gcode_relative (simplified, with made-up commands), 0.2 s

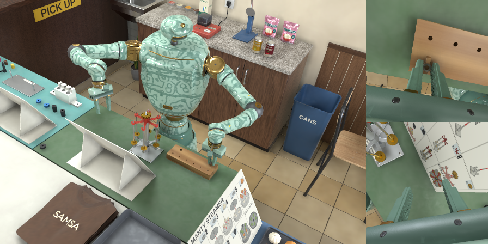R 509 -220 247, 23 19 -95, 88 -46 12, 52. L 483 349 55, 0 0 -100, -27 -96 0, 15. Base. Camera 1768 511 1356, -75 -19 -63, -29 95 6

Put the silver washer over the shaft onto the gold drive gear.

T1 G91 G1 X6.4 Y-31.0 Z-14.4 A1.1 B-1.1 C-8.6 S52.5
T2 G91 G1 X0.0 Y0.0 Z0.0 A0.0 B0.0 C0.0 S0.0
